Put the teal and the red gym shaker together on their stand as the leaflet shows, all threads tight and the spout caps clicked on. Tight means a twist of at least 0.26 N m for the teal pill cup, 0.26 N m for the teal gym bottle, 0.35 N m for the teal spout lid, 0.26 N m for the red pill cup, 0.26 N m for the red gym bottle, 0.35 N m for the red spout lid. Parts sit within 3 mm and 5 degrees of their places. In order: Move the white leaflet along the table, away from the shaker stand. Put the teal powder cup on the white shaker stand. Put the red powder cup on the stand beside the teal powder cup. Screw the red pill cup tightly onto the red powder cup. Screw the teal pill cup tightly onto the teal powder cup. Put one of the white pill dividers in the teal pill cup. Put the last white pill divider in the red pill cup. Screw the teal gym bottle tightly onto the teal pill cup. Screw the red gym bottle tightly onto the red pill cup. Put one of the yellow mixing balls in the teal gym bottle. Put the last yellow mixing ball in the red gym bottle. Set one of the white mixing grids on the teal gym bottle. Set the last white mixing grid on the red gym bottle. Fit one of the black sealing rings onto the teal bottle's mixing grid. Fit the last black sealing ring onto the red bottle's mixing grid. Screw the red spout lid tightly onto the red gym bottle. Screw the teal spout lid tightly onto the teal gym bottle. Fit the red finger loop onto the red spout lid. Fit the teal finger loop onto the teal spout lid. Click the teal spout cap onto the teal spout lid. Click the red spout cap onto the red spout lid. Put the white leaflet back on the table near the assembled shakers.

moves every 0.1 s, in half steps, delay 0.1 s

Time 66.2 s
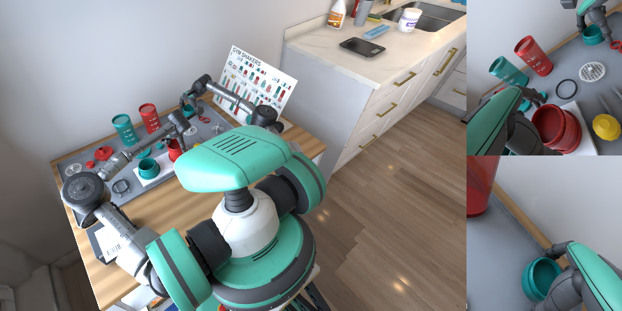C549 R442689496499600501420499561090t515494624i524599626m506598625r490540566l478539560e527651431 L439673420500600501581500441086t515503624i523403626m507403626r490460566l479461559e405628333

Re489500495 L501504503496394499500e587462564
L501504503496394499500e594458557
L499502504497394501500
L499502504497412501500e567508547
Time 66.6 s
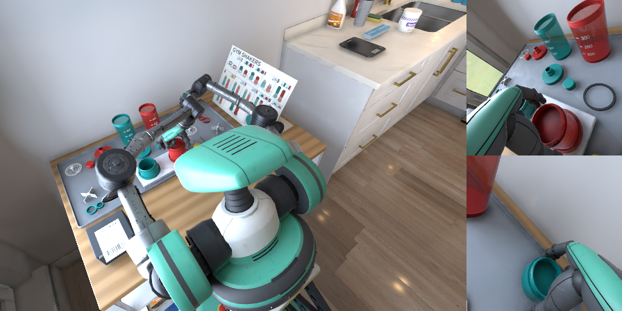C549 R442689496499600501420499560090t515494624i524599626m506599625r490540566l478539560e527651431 L439673419500600501599500517086t515503624i523403626m507403626r490460566l479461559e422621347

L498506503496438499500e555498529
L498502503498466499500
Rm499525495
hold
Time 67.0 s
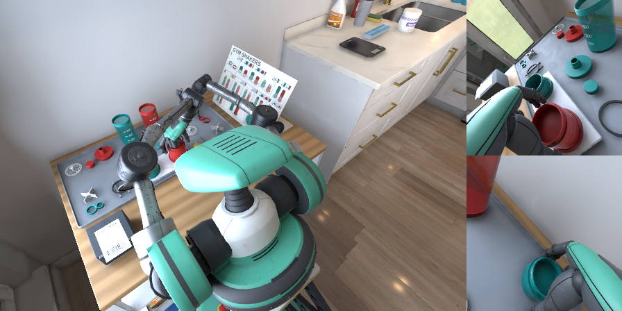C549 R442689496499600501420498560090t515494624i524599626m506599625r490540566l478539560e527651431 L439673419500600500584500554086t515503624i523403626m507403626r490460566l479461559e433622354

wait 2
Rm499526494
L494506506
L491508506
hold
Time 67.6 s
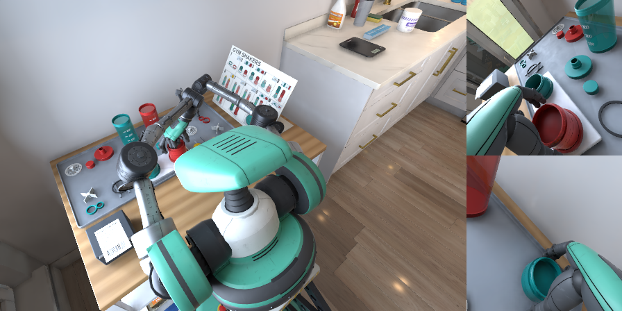C549 R442689496499600501420499560090t515494624i524599626m506599625r490540566l478539560e527651431 L439674420500600501584500554086t515503624i523403626m507403626r490460566l479461559e433622354

Rm500526494
L497504505
hold
Lt500497500i500502500m500502500
Rm499526494 Lt500491500i500508500m500508500
Lt500488500i500511500m500511500
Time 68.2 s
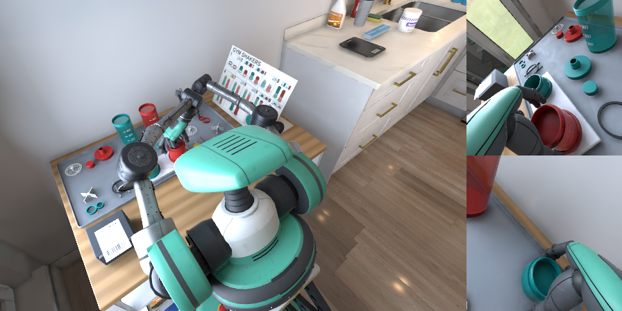C549 R442689496499600501420499561090t515494624i524599626m507599625r490540566l478539560e527651431 L438674420500600501584500554085t515503624i523403626m507403626r490460566l479461559e433623354

Lt500488500i501511500m500512500
Lt499500500i500499500m499500500
L498506503t500488500i500503500m500503499r500500499l500500499
L498510503t501475498i499509500m500509498r500500497l500500497
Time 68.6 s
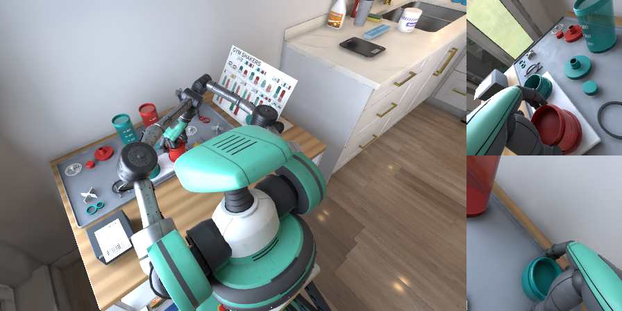C549 R442689496499600501420499561090t515494624i524599626m506599625r490540566l478539560e527651431 L438674420500600501584500554069t515495624i524412626m507412626r490460566l479461559e433623354

L497516505t502467496i499515500m500514498l501500497
L495518504t502469496r500500497
Rm499526494 L495520504t503467495i499518499m500517498r500500497l501499498
L495522504l500500498
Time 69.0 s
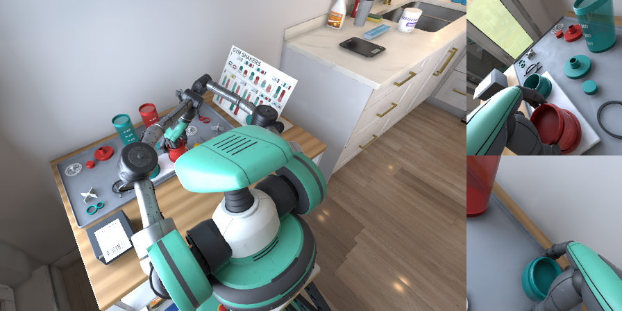C549 R442689496499600501420499560090t515494624i524599626m506599625r490540566l478539560e527651431 L439675420500600501584500554066t515493624i524412626m506412625r490460563l479461557e432623354

L497522505498500499500r500500497l500500498
L497524505t502466494r500500497l500500498
L497528505
L497532505498504499500i498516499r499499498l500499498
L497528505498520499500
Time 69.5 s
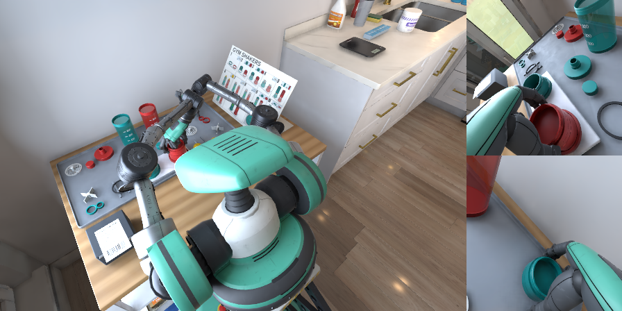C549 R442689496499600501420499561090t515494624i524599626m506600625r490540566l478539560e526651431 L438675420499600501584500554065t515493624i524413625m506413625r491460559l479460554e432623354

Rm499524494 L497526505497542498500
L497524505498568499500r500499499l500499499
Rm500523494 L497522505498590499500
L497522505498598499500
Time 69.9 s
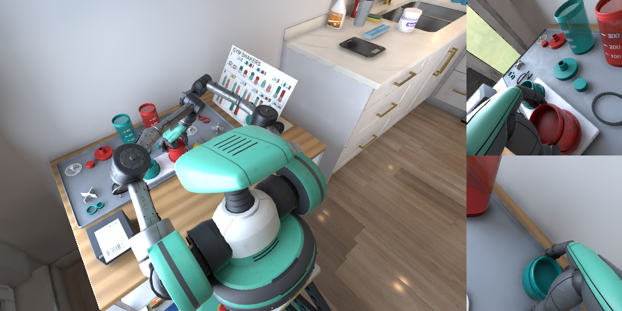C549 R442689496499600501420499560091t515494624i524599626m506601625r490540566l478539560e527652431 L438675420499600501596501528065t515493624i524413625m506413625r490459557l478459552e427620350

L497524505498598499500r500499499
Rm500522495 L497524505498598499500
L495524504498600499500
L495524504498600499500
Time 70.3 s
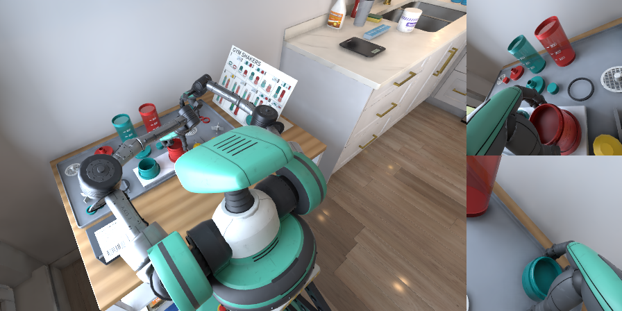C549 R442689496499600501420499561091t515494624i524599626m506601625r490540566l478539560e526652431 L438676420499600501590501457065t514493624i524413625m506413625r490458556l478458551e413619338

L495524504498598499500
L496526502500598500500
Rm500521495 L496526502500600500500
L495526504498600499500
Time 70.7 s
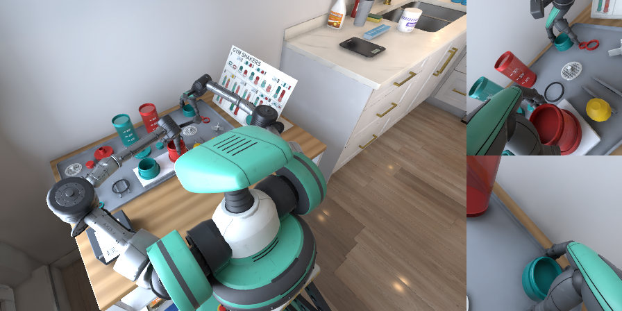C549 R442689496499600501420499561091t515494624i524599626m506600625r490540566l478539560e527651431 L438676420499600501539501408065t514493624i524413625m506413625r490458556l478458551e400625325

L495528504498598499500
L495528504500598500500
L492528504500596500500
Rm500521496 L492528504498584499500
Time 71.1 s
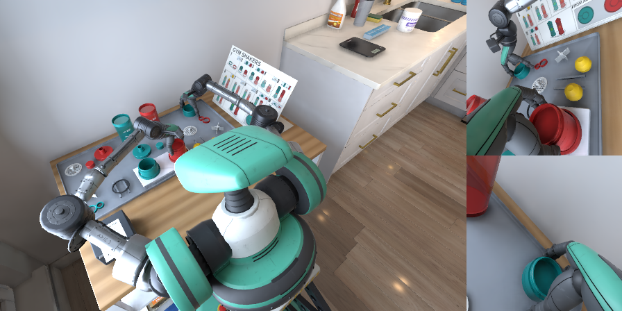C549 R442689496499600501420499561090t515494624i524599626m506600625r490540566l478539560e526651431 L439676420499600500476500403065t514493624i524413625m506413625r490458556l478458551e395636321

Rm500520496 L495530504498572499500
L495530504498558499500
L495530504498546499500
L495528504498528499500
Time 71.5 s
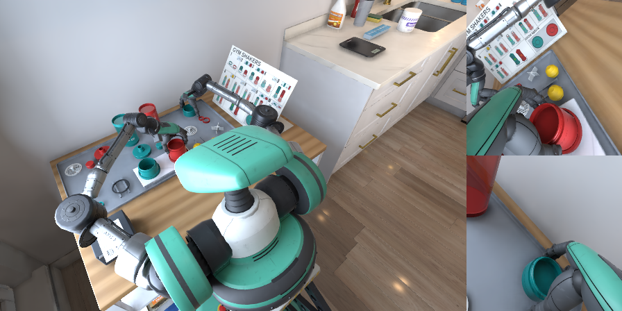C549 R442689496499600501420499561090t515494624i524599626m506600625r490540566l478539560e526651431 L439676420500600501423500436065t517493624i523412625m506413625r490458556l478458551e397644327

hold
L496530502
Rm500519496
hold
hold
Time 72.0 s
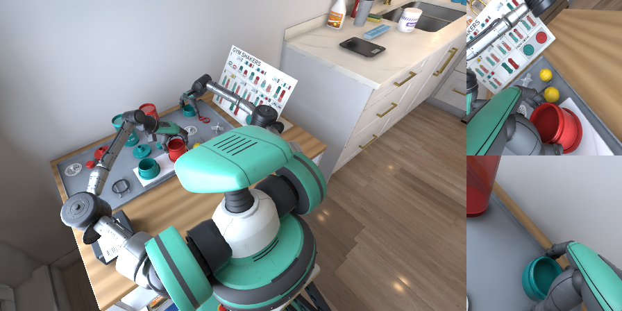C549 R442689496499600501420499561090t515494624i524599626m506600625r490540566l478539560e526651431 L439676420500600502417501445065t519493624i523412625m505413625r490458556l478458551e398645329

L496528502497514501500
L496528502497532501500
L496530502497540501500
L496530502496538499500
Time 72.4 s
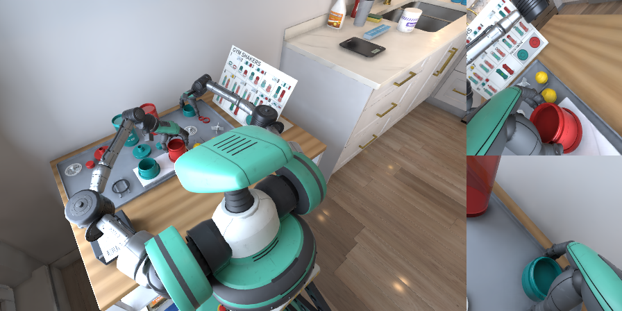C549 R442689496499600501420499561090t515494624i524599626m506600625r490540566l478539560e526651431 L439676421500600502410500457065t520492624i523412625m505413625r490458556l478458551e399646332

Rm499519497 L494528501496530499500
hold
Rm499518497
hold
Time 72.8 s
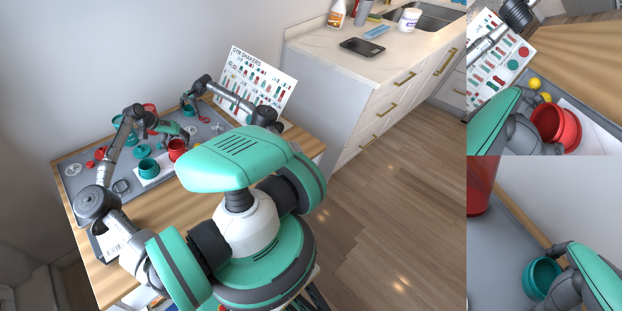C549 R442689496499600501420499560090t515494624i524599626m506600625r490540566l478539560e526651431 L439676420500600501405500470065t521492624i523412625m505414625r490458556l478458551e402647336

hold
hold
R493512507
R491512511
R492512512
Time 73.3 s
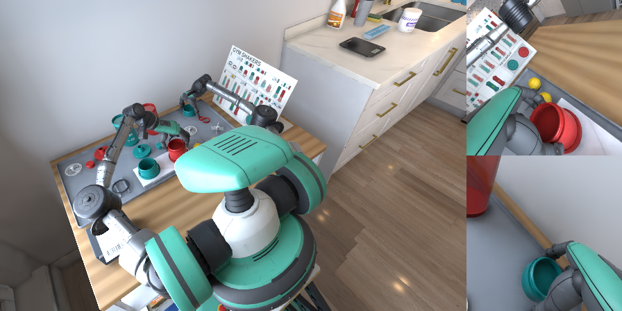C549 R442689496499600501420499560090t515494624i524599626m506599626r490540566l478539560e526651431 L439676420500600501404500470065t521492624i523412625m505413625r490458556l478458551e402647336

R492514512 L493530503
hold
hold
Rm498523496
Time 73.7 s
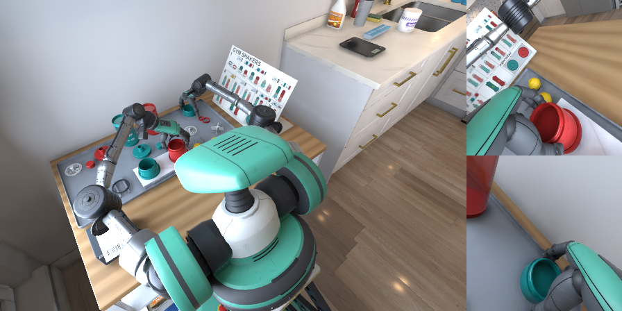C549 R441689497499600501420499560089t515494624i524599626m507596626r490540566l478539560e524651430 L439676420500600501404500471065t520492624i523412625m505413625r490458556l478458551e402647336

hold
R494512508t500503500i500498500m499509499 L493528503t498475498i500513500m501512499r500499500
R494500508t500509500i500492500m499495500 L493520503t499491500i500504500m500504500
R494486508t500512500i500489500m500489500 L493514503t500501500i500499500m500499500r500501500
R497486505t500511500i500489500m500489500 L494508501t500501500i500499500m500499500r500501500
Rt500499500i500489500m500489500 L496500499t499502500i499499500m500499500
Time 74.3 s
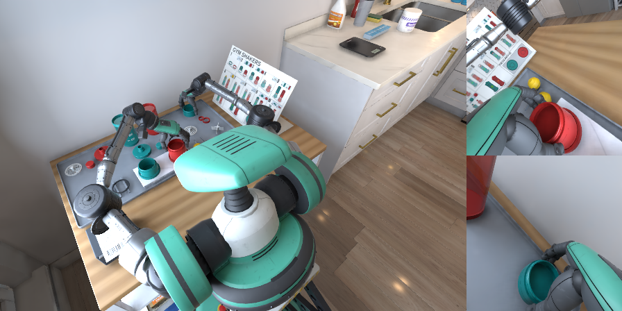C549 R440688498500600500420500560074t515502625i524592626m506592626r490540566l478539560e523650430 L438677421500600500404500471067t521493624i523410625m505412625r490457556l478458551e402647336

Rt500506500i499499500m500499499 L498496499t500502500i499499500m500499500
Rt501520499i499496500m500495499r500500498l501500498 Lt499506500i500496500m500495500r500500501l500501501
Rt502535496i499492500m500492498r500500497 Lt497510500i500492500m501489500r500502503l500502504
Rt502533496i499486500m499486498l501500497 Lt496508500m501491500r500501506l500501503
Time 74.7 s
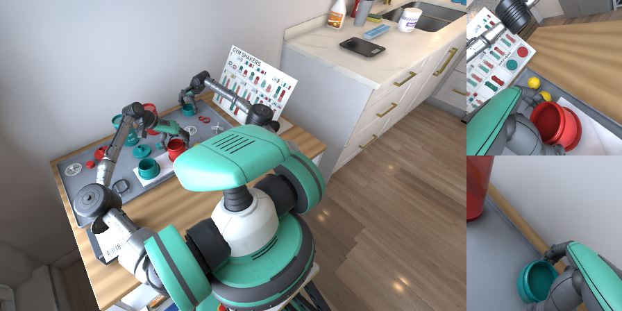C549 R440686498500600500420500560067t515505624i524588626m506587625r490540565l479539559e523649429 L438676421500600500404500472073t521496624i523407625m505409625r490458557l478459552e403647337

Rt502533495i499482499m499482497r500500497 Lt496504500i501497500m501497500r500501504l501502503
Ri499481499m500481497r500500497l501500498 Lt497500500i501502500r500500503l501501504
Rl500500498 Lm501502500r500500502
Rr500500497l500500498 L500500500r500500502l500499503
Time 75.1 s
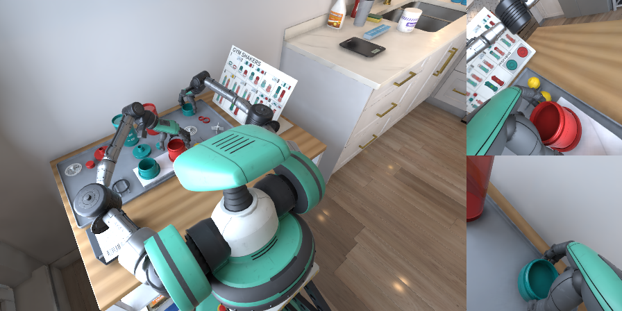C549 R440687498500600500420500560065t515508625i524588626m506587625r490540562l479539556e523649429 L438676421500600500404500472088t516504624i524401625m506402625r490460562l479461556e403647337

L500490500r500500502l500500502
Rr500501497l500501498 L501476498r500500502
L501464498r500500502
L501460498
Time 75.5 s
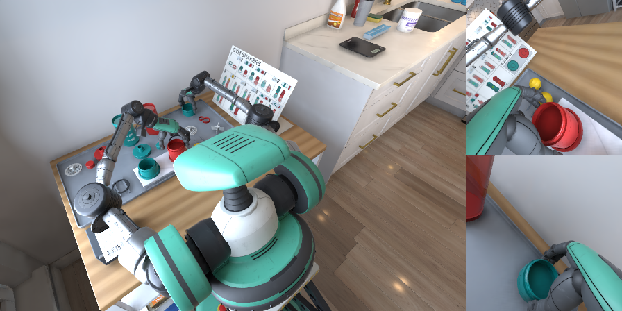C549 R440687498500600500420500560065t515507625i524587626m507587625r490540559l479540554e523649429 L438674421500600500404500472086t515504624i524403625m506403625r490460565l479461559e403646337

Rm499483497r500501498l500501498 L500468500
R500500500 L500478500
R500492500
R498480499m500483497r500502499
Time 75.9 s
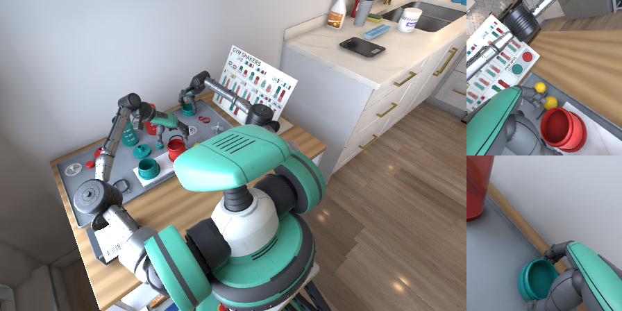C549 R440687498500600500420500560065t515507625i524587626m506587625r490541557l478541552e522649429 L438667421500600500404500472086t515504624i524403625m506403625r490460566l479461559e404643338

R501470498
R501464498
R502470501
R500478500
